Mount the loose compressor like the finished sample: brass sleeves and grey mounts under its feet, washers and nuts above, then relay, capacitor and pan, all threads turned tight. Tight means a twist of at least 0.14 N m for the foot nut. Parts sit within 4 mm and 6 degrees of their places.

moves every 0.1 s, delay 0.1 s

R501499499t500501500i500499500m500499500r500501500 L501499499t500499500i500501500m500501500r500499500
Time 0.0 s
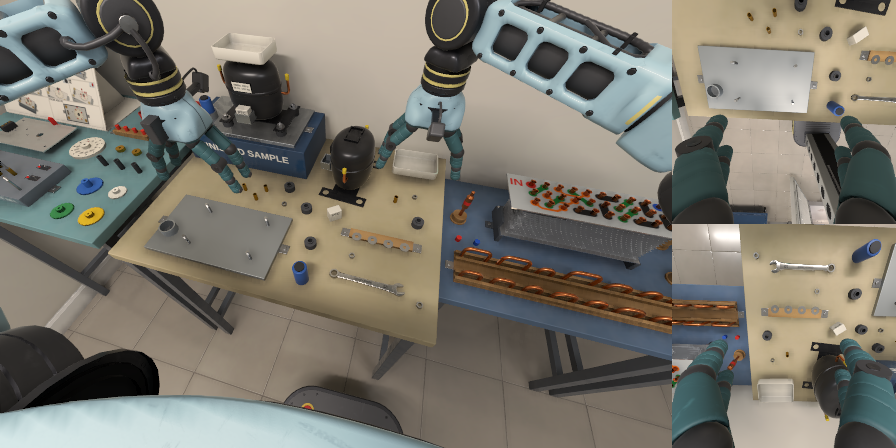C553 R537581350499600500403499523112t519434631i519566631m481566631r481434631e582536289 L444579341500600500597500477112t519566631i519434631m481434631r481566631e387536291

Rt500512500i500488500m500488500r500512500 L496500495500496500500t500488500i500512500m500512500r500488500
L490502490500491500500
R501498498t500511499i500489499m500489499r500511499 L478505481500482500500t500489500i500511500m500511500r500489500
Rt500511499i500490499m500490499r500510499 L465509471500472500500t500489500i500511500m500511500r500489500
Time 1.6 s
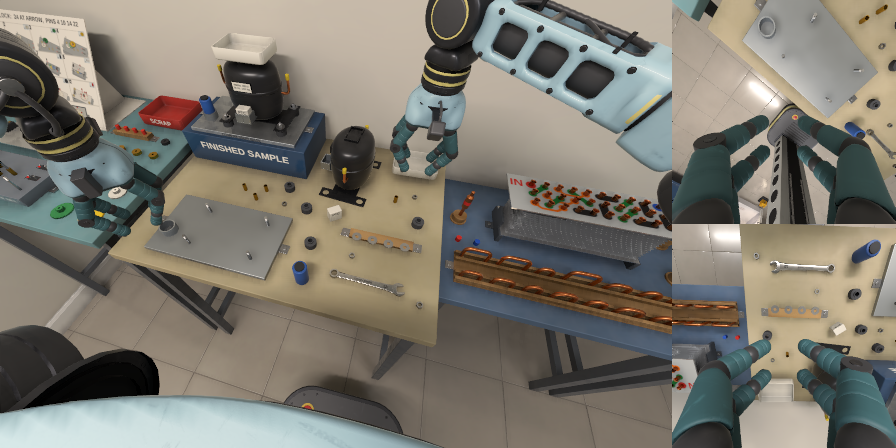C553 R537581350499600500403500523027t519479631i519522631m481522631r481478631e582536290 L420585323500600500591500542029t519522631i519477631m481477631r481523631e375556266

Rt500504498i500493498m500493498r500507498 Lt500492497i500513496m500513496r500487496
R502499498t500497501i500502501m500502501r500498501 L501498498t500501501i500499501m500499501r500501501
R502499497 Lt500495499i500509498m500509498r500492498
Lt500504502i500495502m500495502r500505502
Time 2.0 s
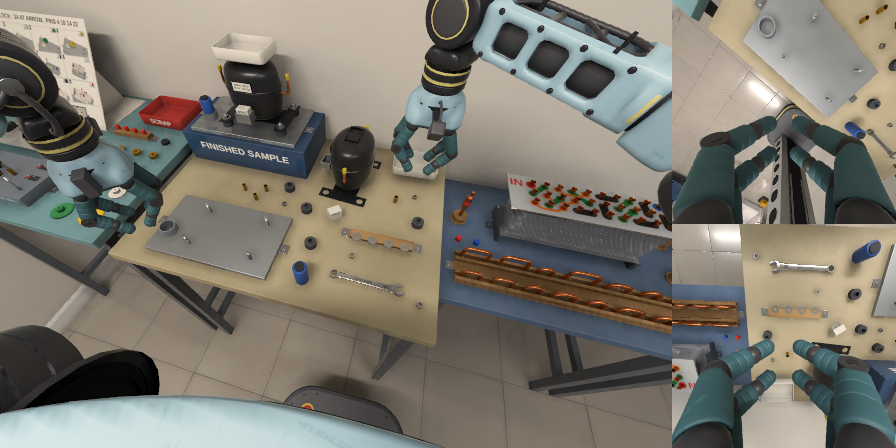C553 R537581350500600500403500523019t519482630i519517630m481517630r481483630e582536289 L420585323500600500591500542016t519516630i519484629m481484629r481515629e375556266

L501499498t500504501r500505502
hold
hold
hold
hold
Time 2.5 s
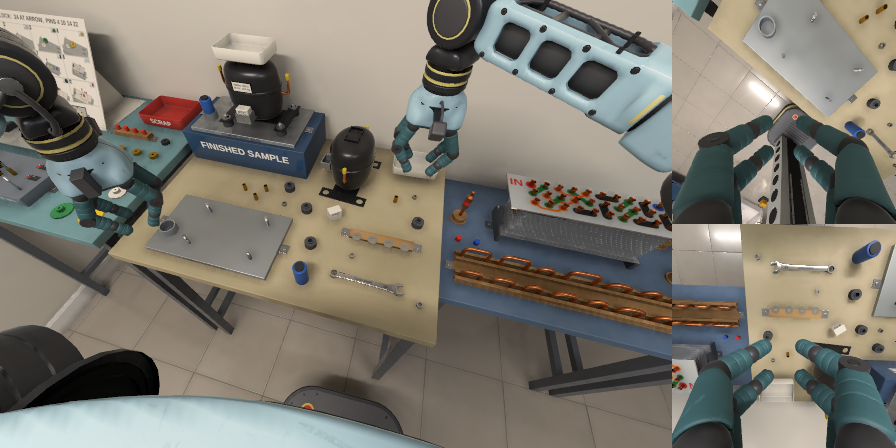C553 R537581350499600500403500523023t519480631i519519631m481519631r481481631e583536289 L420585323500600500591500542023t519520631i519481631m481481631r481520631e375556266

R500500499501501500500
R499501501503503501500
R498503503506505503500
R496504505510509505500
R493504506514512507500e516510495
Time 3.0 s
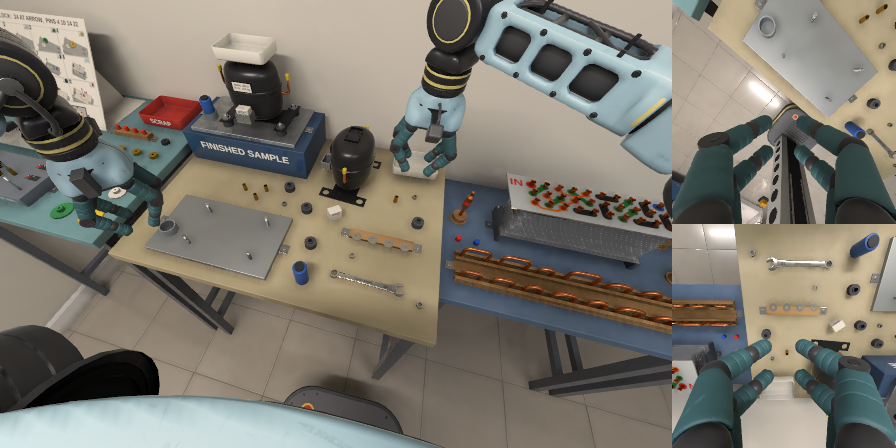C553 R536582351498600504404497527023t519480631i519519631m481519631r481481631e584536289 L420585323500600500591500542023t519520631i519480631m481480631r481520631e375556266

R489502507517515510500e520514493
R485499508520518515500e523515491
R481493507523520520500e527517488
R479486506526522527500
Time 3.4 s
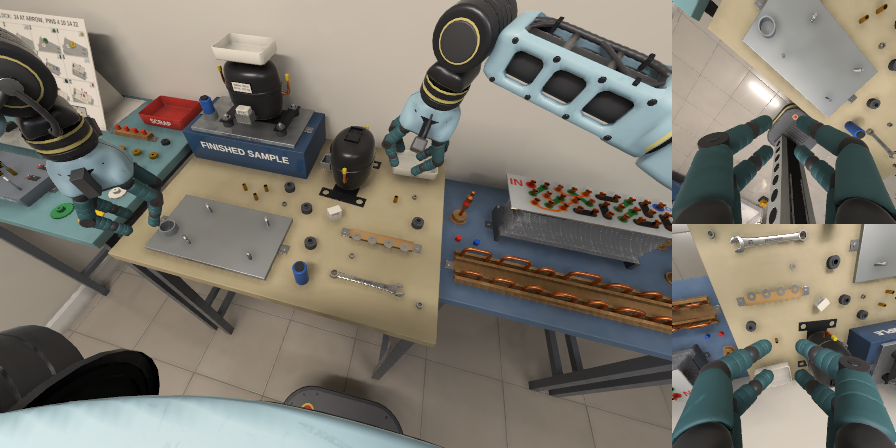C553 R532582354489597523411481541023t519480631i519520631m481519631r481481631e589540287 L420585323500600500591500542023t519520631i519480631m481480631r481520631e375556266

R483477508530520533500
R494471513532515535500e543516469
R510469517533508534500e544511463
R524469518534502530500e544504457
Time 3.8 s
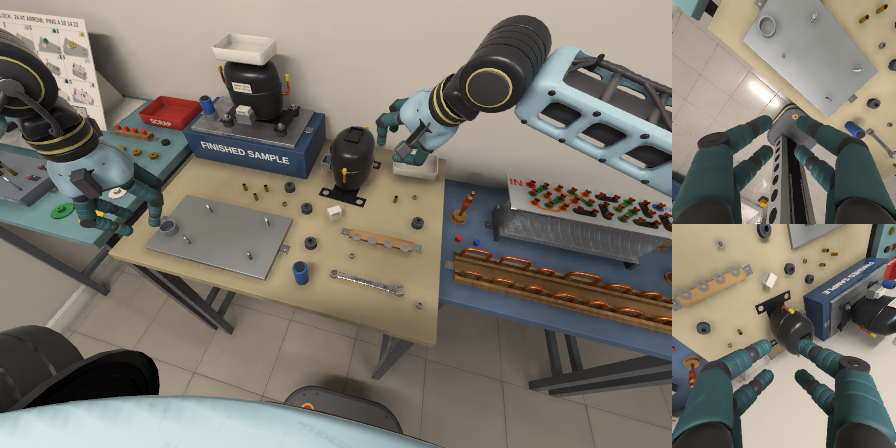C553 R527575359469577556433440545024t519480631i519520631m481520631r481480631e600546281 L420585323500600500591500542023t519520631i519480631m481480631r481520631e375556266

R535467514535497527500e543502451 Le501503503
R540462505538492523500e540502447
R538449495547486515500e535504447
R527430484561478501500
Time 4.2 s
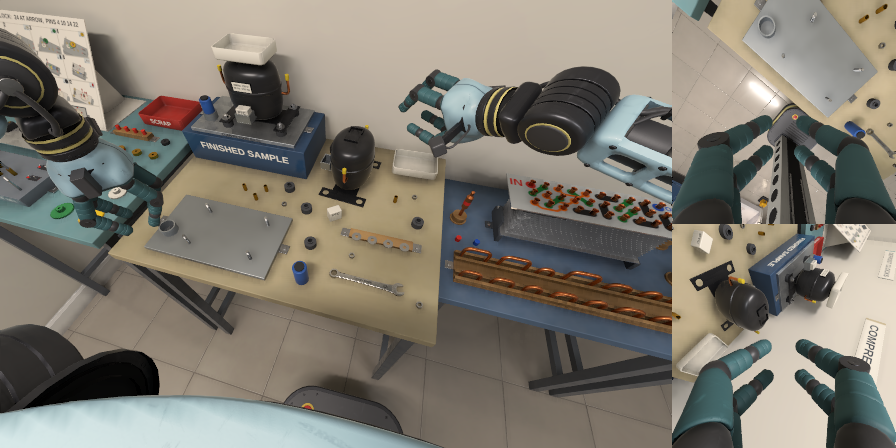C553 R535565364452544576452414519024t519480631i519520631m481520631r481480631e614546266 L420585323500600500591500542023t519520631i519480631m481480631r481520631e375556267

R508419469575472484500
R491422454583470470500e511510479
R479440441586470461500e506516488 Le500500501
R476467431584470455500e504517492 Le500500500
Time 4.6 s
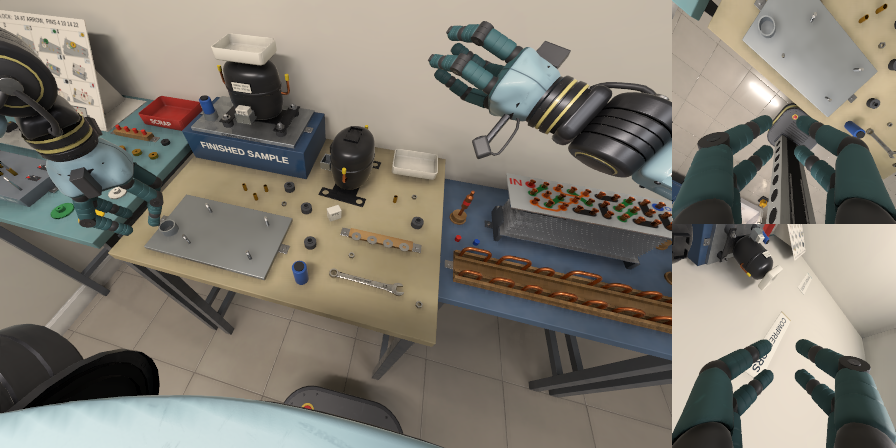C553 R538538355429488569449441437024t519480631i519520631m481520631r481480631e620547255 L420585323500600500591500542023t519520631i519480631m481480631r481520631e375557267

R479498426580469450500e503515493 Le500500500
R486528425574467446500e502512492
R498554429566465443500e503510491
R515573438557465440500e503507490
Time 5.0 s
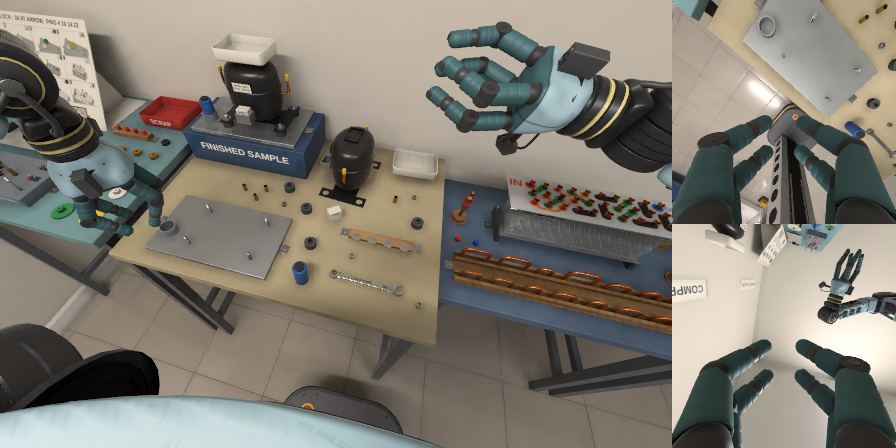C553 R531537331404492528471536411024t519480631i519520631m481520631r481480631e622552251 L420585323500600500591500542023t519520631i519480631m481480631r481520631e375557267

R534583451547466438500e503504491
R553585464538469437500e502502492
R570579476529473437500e502501493
R581568484522477439500e502500493
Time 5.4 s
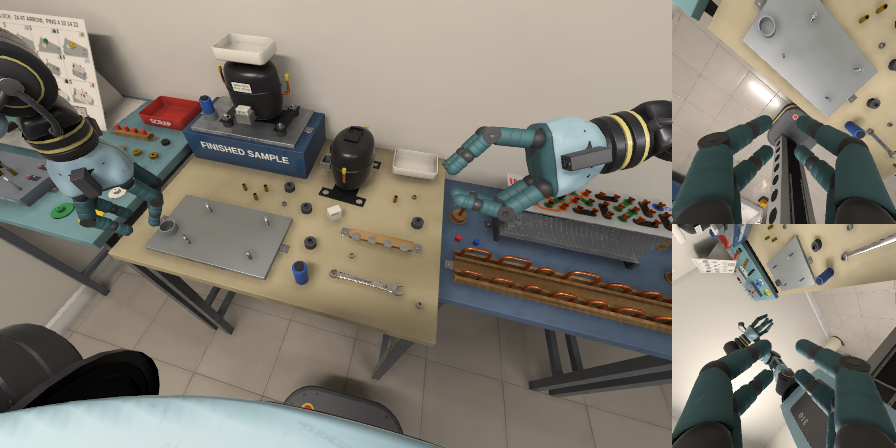C553 R541563315412548504538573443024t519480631i519520631m481520631r481480631e623554247 L420585323500600500591500542023t519520631i519480631m481480631r481520631e375557267

R588554489515482443500e501501495
R588539492509487447500e501502495
R584525493505491452500e501501496
R576514493502494458500e501499497
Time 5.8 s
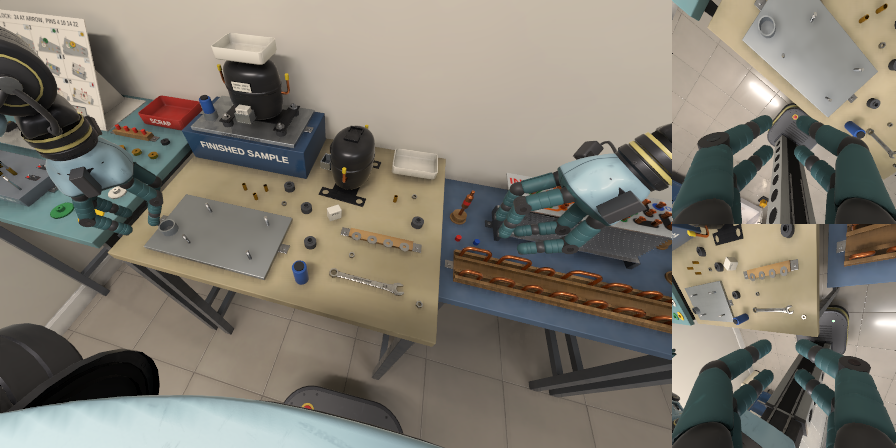C553 R568581311455589502583543465024t519480631i519520631m481520631r481480631e624554244 L420585323500600500591500542023t519520631i519480631m481480631r481520631e375557267

R566506492500496465500e501501496
R554501493499498472500
R541499493499499479500
R527498495499500485500
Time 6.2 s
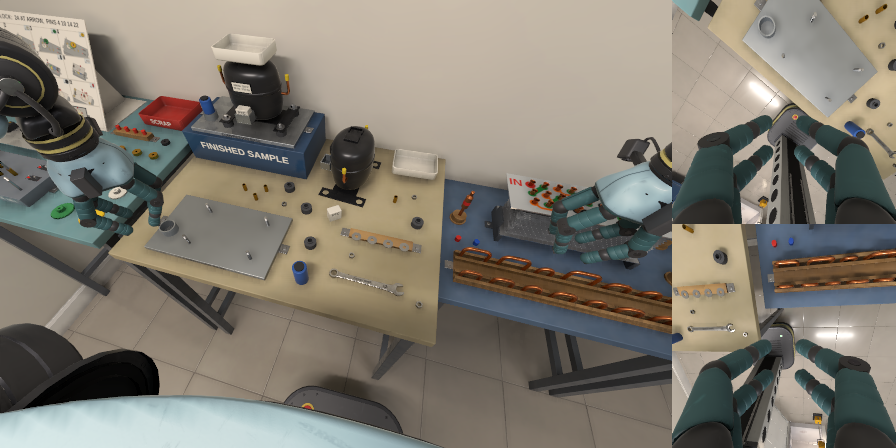C553 R589584308490599501594510468024t519480631i519520631m481520631r481480631e624555242 L420585323500600500591500542023t519520631i519480631m481480631r481520631e375557267

R515498497
hold
hold
hold
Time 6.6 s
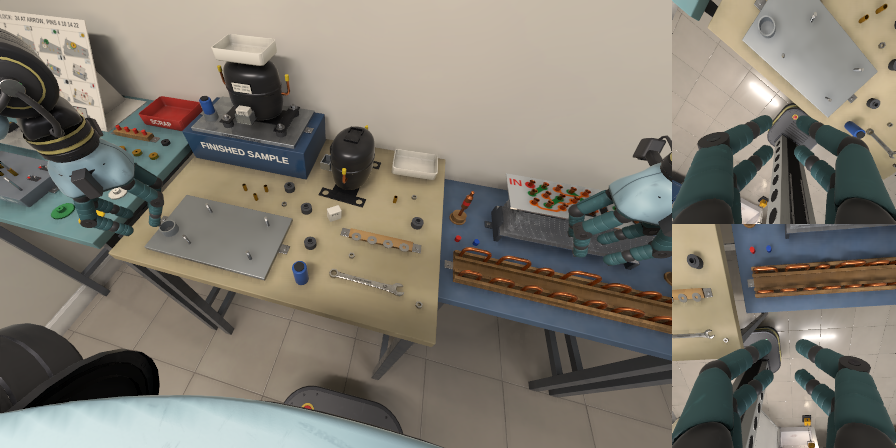C553 R595584308500600500595500468024t519480631i519520631m481520631r481480631e624554242 L420585323500600500591500542023t519520631i519480631m481480631r481520631e375557267

hold
hold
hold
R499500499
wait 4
B503504508
B508513525
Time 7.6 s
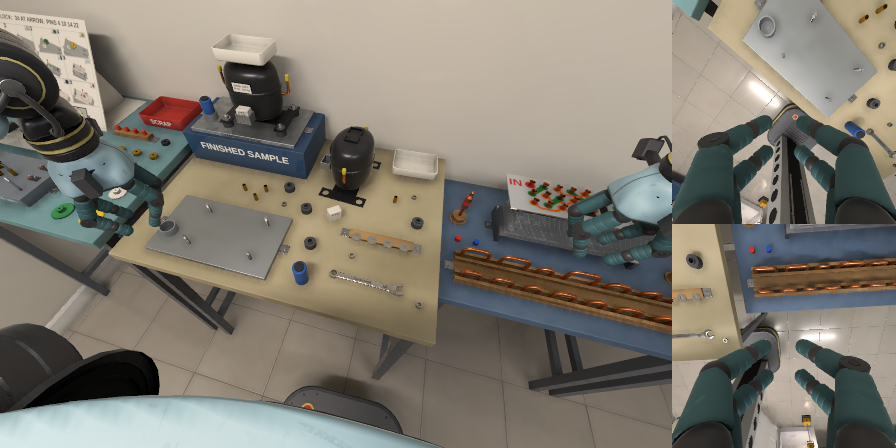C553 R594584308500600500595500468024t519480631i519520631m481520631r481480631e624554242 L420585323500600500591500542023t519520631i519480631m481480631r481520631e375557267

B513523542
B516528551
B515527549
B512521538
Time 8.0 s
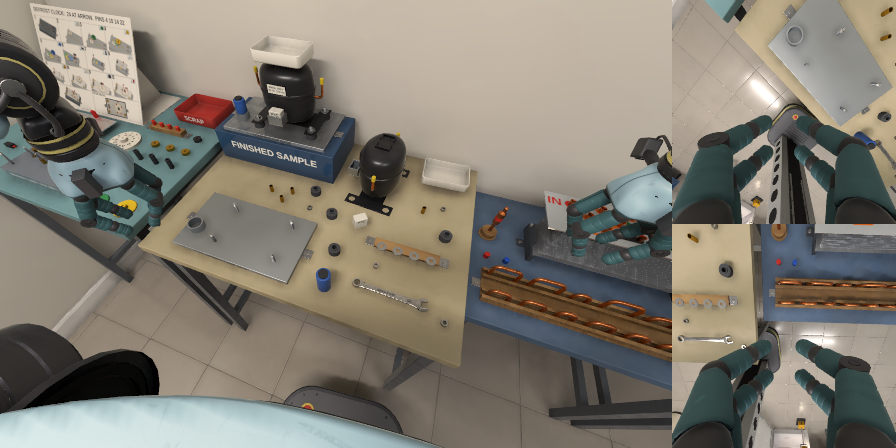C553 R594584308500600500595500468024t519480631i519520631m481520631r481480631e623554243 L420585323500600500591500542024t519520631i519480631m481480631r481520631e374557267

B506511519
B507503509
B516502513
B530505525
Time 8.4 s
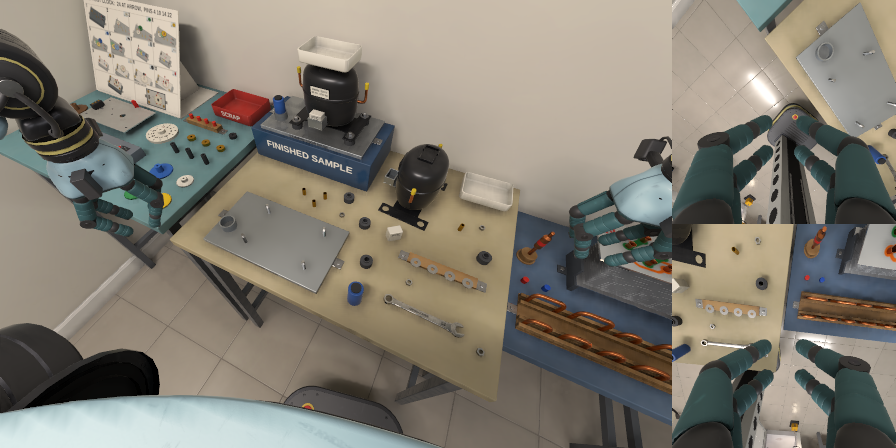C553 R595584307500600500595500468024t519480631i519520631m481520631r481480631e626554241 L421585322500600500591500542024t519520631i519480631m481480631r481520631e377557267

B541509535
B547511540
B546510539
B540508533
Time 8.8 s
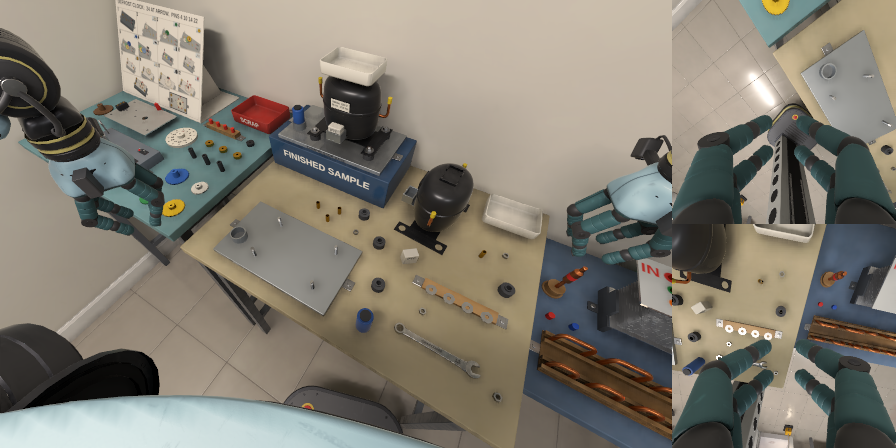C553 R594584308500600500595500468024t519480631i519520631m481520631r481480631e624554242 L420585323500600500591500542024t519520631i519480631m481480631r481520631e375557267

B529506525
B515504513
hold
hold
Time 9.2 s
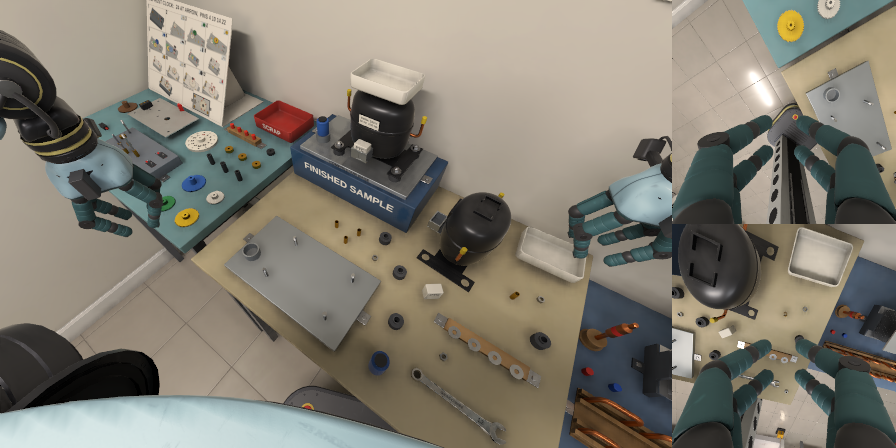C553 R594584307500600500595500468024t519480631i519520631m481520631r481480631e624554240 L420585322500600500591500542024t519520631i519480631m481480631r481520631e375557265

hold
hold
hold
hold
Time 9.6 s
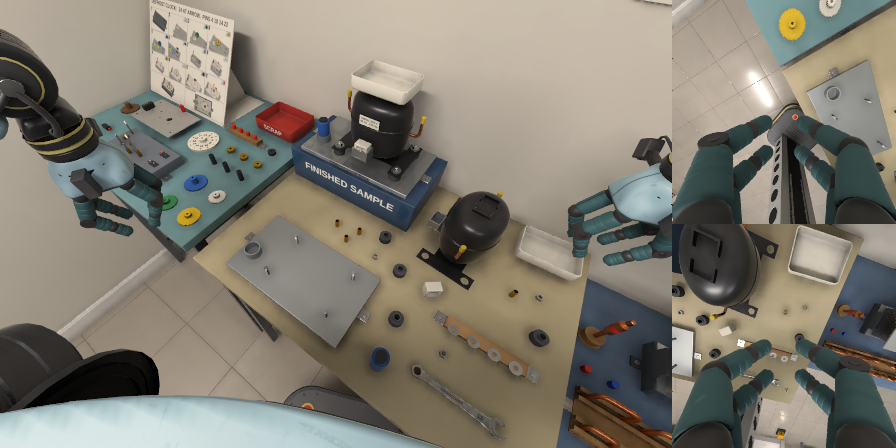C553 R594584308500600500595500468024t519480631i519520631m481520631r481480631e624554243 L420585323500600500591500542024t519520631i519480631m481480631r481520631e375557268

hold
hold
hold
hold
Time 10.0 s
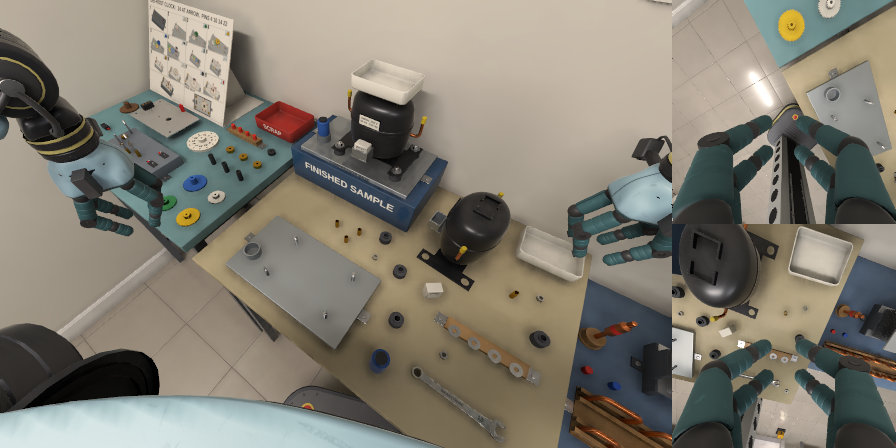C553 R594584308500600500595500468024t519480631i519520631m481520631r481480631e624554242 L420585323500600500591500542024t519520631i519480631m481480631r481520631e375557267

R500501500
R500508499
R500517498
R500532498
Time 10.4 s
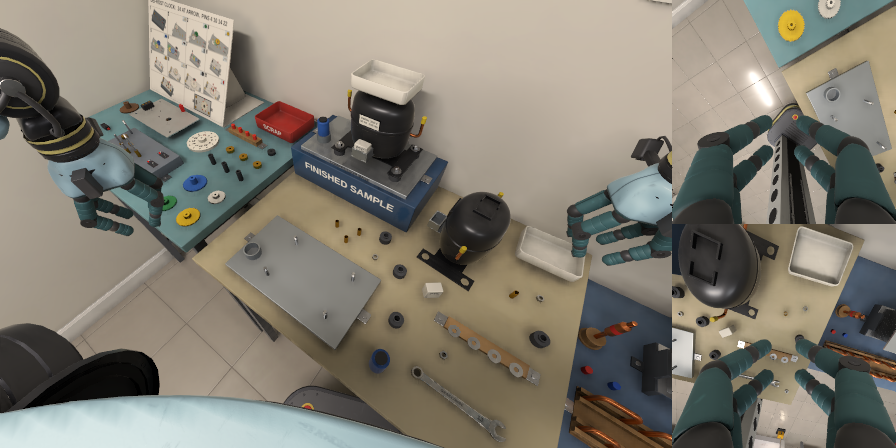C553 R594585308500600500595500468024t519480631i519520631m481520631r481480631e624554242 L420585323500600500591500542024t519520631i519480631m481480631r481520631e375557267

R501545498
R501555498
R501560498
R501562498
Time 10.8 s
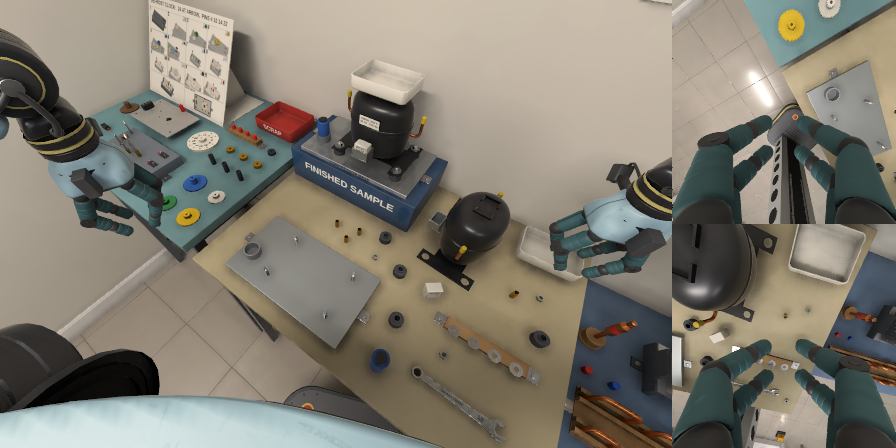C553 R595597308500600500595500468024t519480631i519520631m481520631r481480631e625557239 L420585323500600500591500542024t519520631i519480631m481480631r481520631e375557267

R500562498
R500562498
R500559498
R500549498
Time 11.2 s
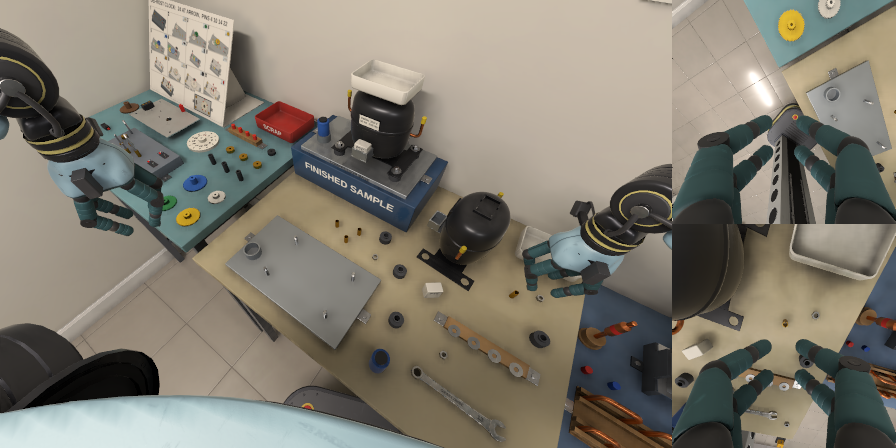C553 R595617308500600499595500468024t519480631i519520631m481520631r481480631e624561238 L420585323500600500591500542024t519520631i519480631m481480631r481520631e375557267

R500537498
R500522498501501500500
R500511498
R500504499
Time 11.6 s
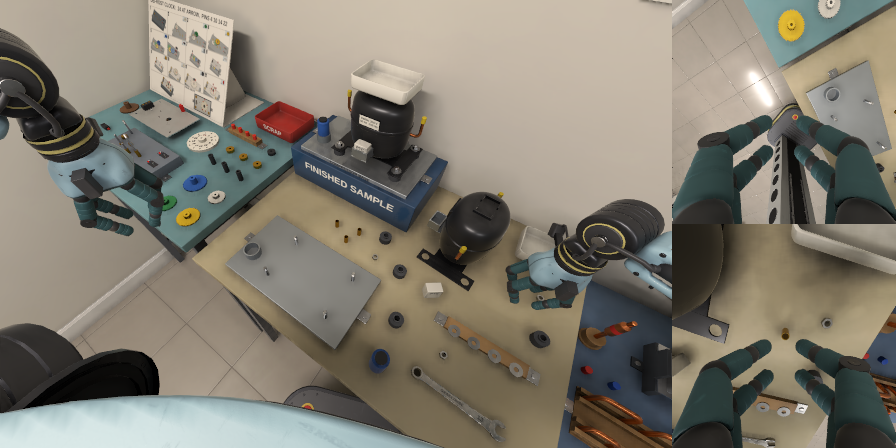C553 R595631307500600500595500468024t519480631i519520631m481520631r481480631e624565237 L420585323500600500591500542024t519520631i519480631m481480631r481520631e375557267

hold
hold
hold
R500509499
R501518499
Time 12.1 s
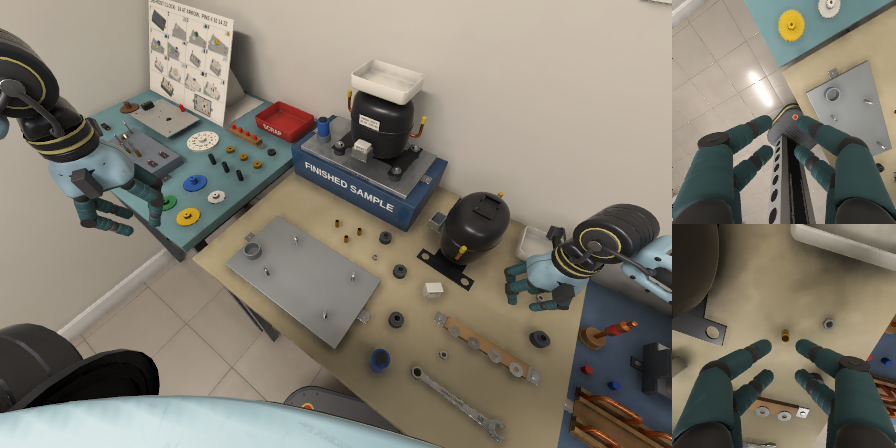C553 R595632307500600500594500467024t519480631i519520631m481520631r481480631e624565237 L420585323500600500591500542024t519520631i519480631m481480631r481520631e375557267

R501522498
R501521499
R500514499
hold
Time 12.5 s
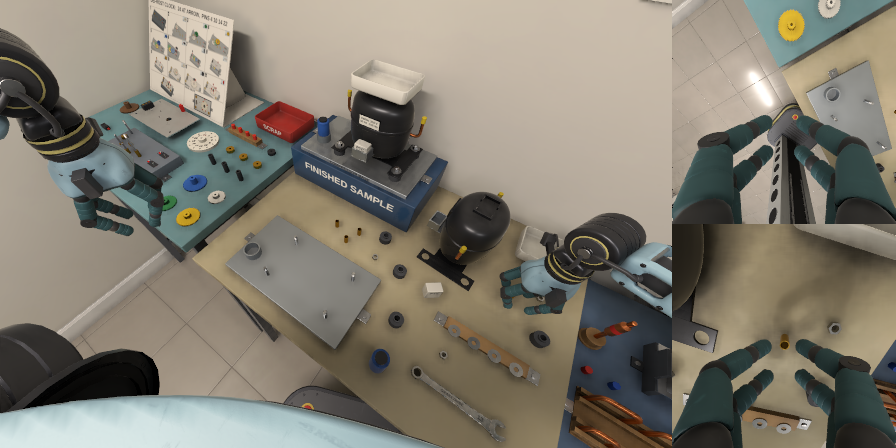C553 R595638307500600500594500467024t519480631i519520631m481520631r481480631e623567238 L420585323500600500591500542024t519520631i519480631m481480631r481520631e375557267

hold
hold
hold
Rt500505500i500496500m500496500r500504500
hold
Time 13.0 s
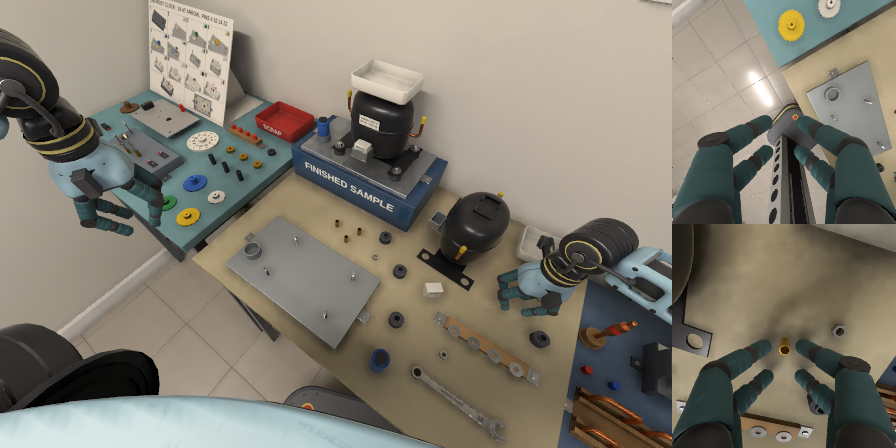C553 R595640307500600500594500467024t519480631i519520631m481520631r481480631e623568238 L420585323500600500591500542024t519520631i519480631m481480631r481520631e375557267

Rt500505500i500496500m500496500r500504500
Rt500505500i500496500m500496500r500504500
Rt500505500i500496500m500496500r500504500
Rt500505500i500496500m500496500r500504500
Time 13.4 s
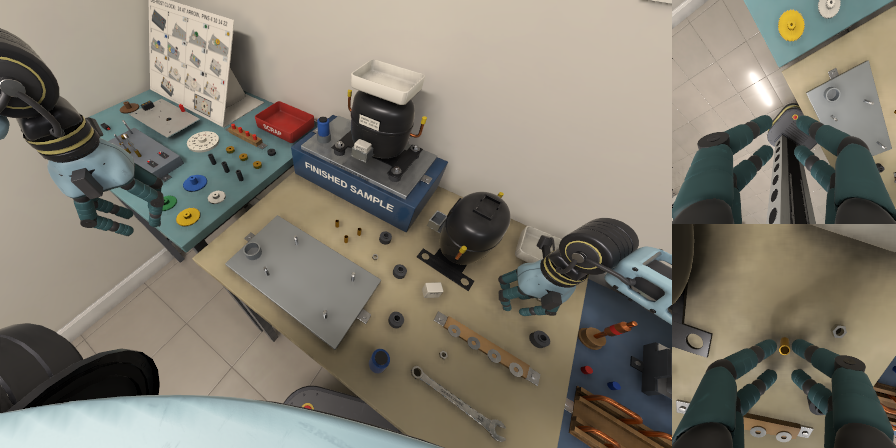C553 R595640307500600500594500467015t519485631i519516631m481516631r481484631e623568238 L420585323500600500591500542024t519520631i519480631m481480631r481520631e375557267

Rt500505500i500496500m500496500r500504500
Rt500501500i500501500m500496500r500504500
Rt500499500m500496501r500504501
Rm500496500r500504500
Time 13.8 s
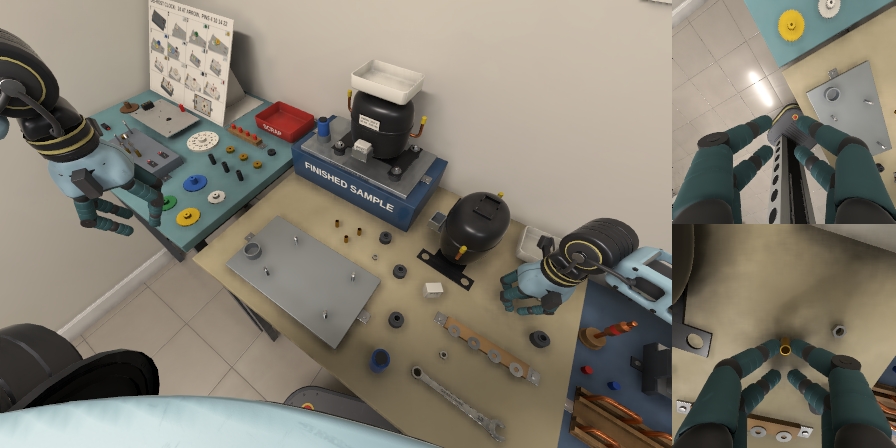C553 R595640307500600500594500467007t519490632i519513631m481511631r481489631e623568238 L420585323500600500591500542024t519520631i519480631m481480631r481520631e375557267

Rm500495500r500505500
Rt500504499i500496499m500497499r500503499
Rt500507497i500491497m500493496r500507496
Rt500508497i500489496m500491495r500509495
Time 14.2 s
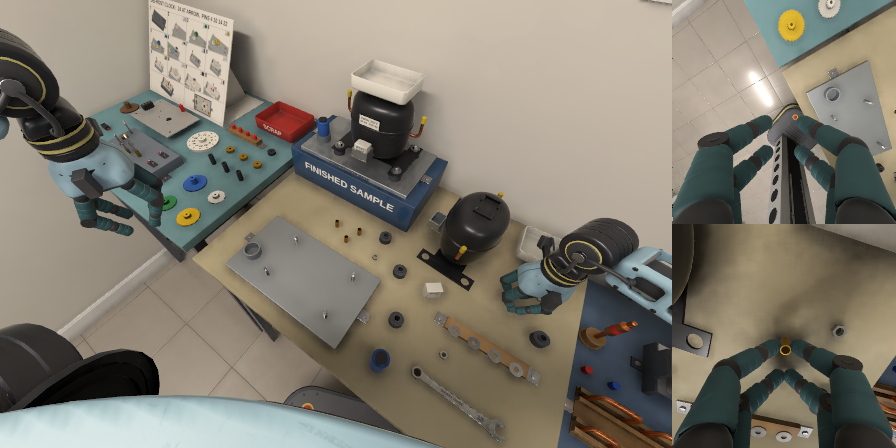C553 R595640307500600500594500467008t519490631i519514631m481507631r481493631e623568238 L420585323500600500591500542024t519520631i519480631m481480631r481520631e375557267

hold
hold
R500498499
R500490499
R497481499500499500500
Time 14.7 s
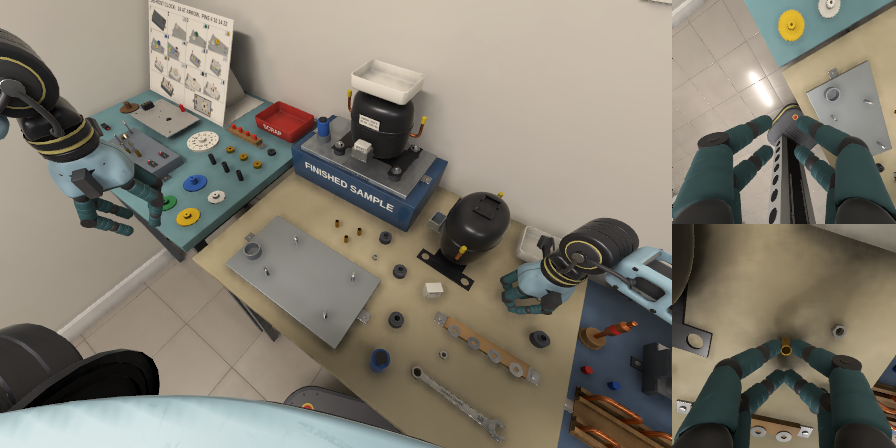C553 R595639307500600500594500467006t519491631i519513631m481506630r481494630e623568238 L420585323500600500591500542024t519520631i519480631m481480631r481520631e375557267

R486471500500497500500
R471465502500495500500
R455471504500493500500e495501523
R443481505500491500500
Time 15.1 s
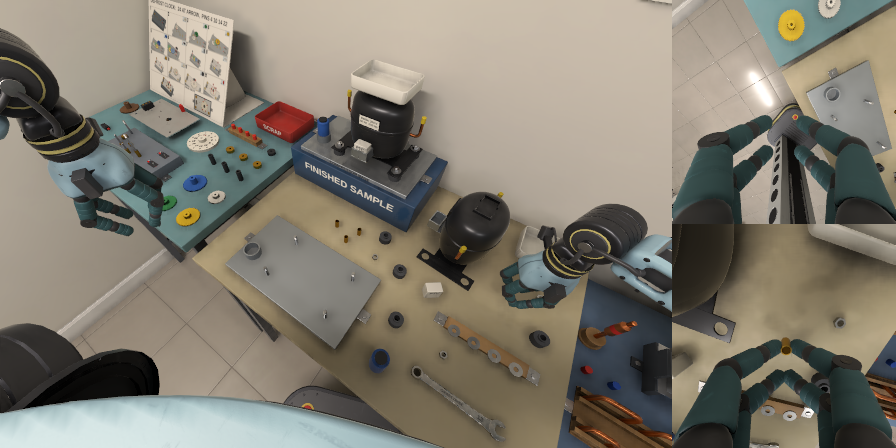C553 R591632307500600500595500469006t519491631i519513631m481506630r481494630e623566239 L420585323500600500591500542024t519520631i519480631m481480631r481520631e375557267

R435490505500489500500
R432493505500489500500
R432495505500489500500
R432495505500489500500
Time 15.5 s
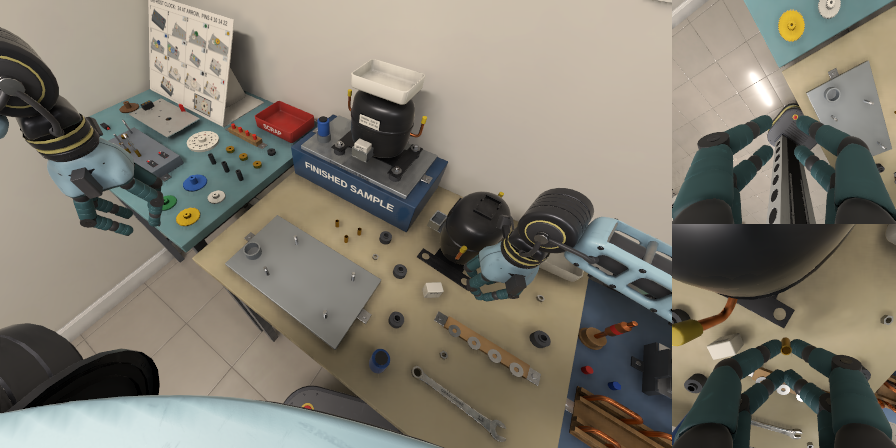C553 R570627310500600500598500481006t519491631i519513631m481506630r481494630e620569249 L420585323500600500591500542024t519520631i519480631m481480631r481520631e375557267

R431496505500489500500
R431495506500489500500
R431496505500488501500
R432496505500488501500
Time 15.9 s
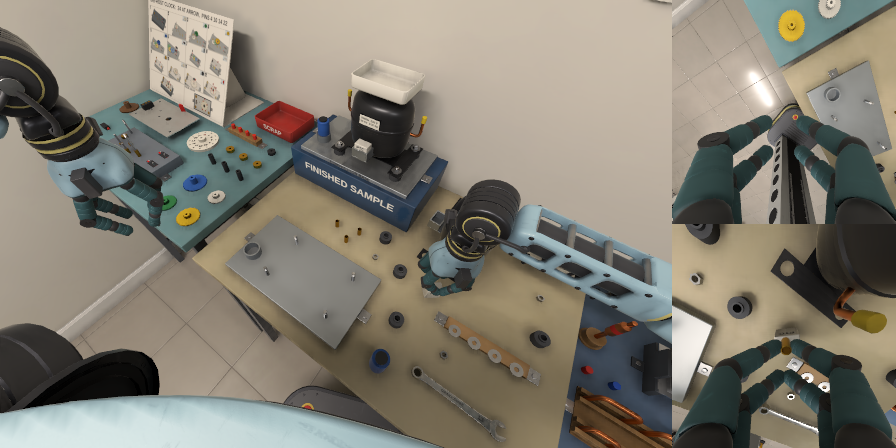C553 R551626312501600500600499492006t519491631i519513631m481506630r481494630e610574264 L420585323500600500591500542024t519520631i519480631m481480631r481520631e375557267

R432495505501489501500
R432495505501489500500
R432495505501489500500
R436497504500489501500
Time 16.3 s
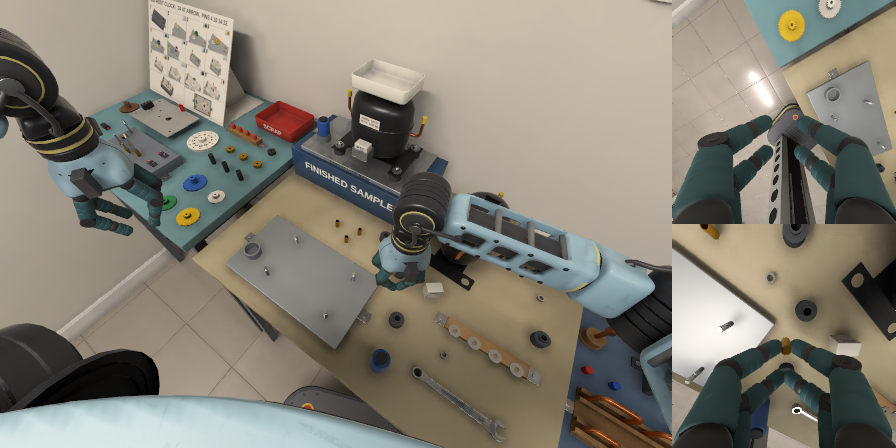C553 R526624314501600500600499506006t519491631i519513631m481506630r481494630e595577278 L420585323500600500591500542024t519520631i519480631m481480631r481520631e375557267

R449502503500491501500
R465508502
R482508500501497501500
R493506500
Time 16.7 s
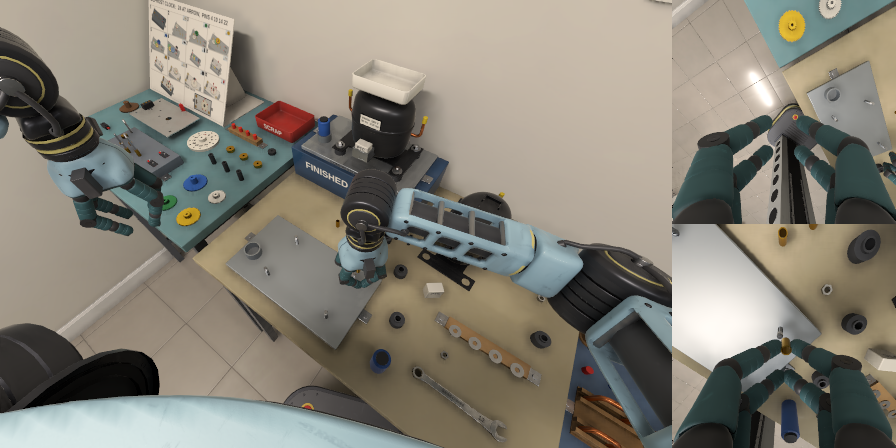C553 R511625316501600499599500515006t519491631i519513631m481506630r481494630e581577286 L421585323500600500591500542024t519520631i519480631m481480631r481520631e376557267

R498502499
hold
hold
R500503498
R501506498
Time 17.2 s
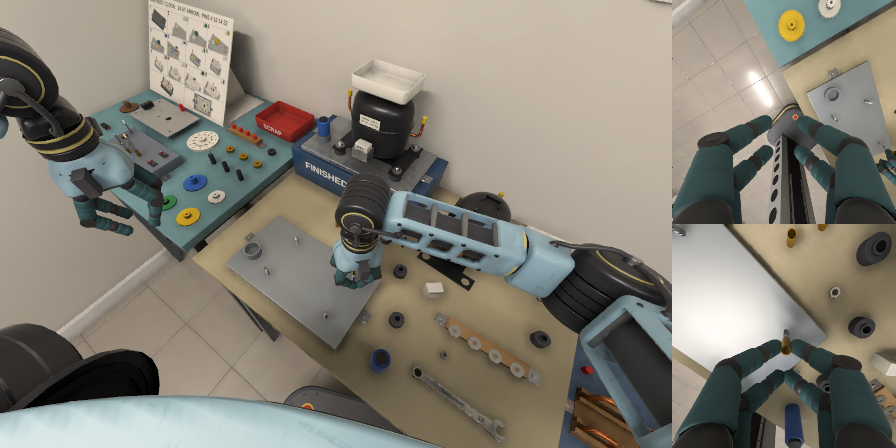C553 R509626316500600500599500515006t519491631i519513631m481506630r481494630e579578286 L421585323500600500591500542024t519520631i519480631m481480631r481520631e376557267

R501508498
R501508499
R501506499
hold
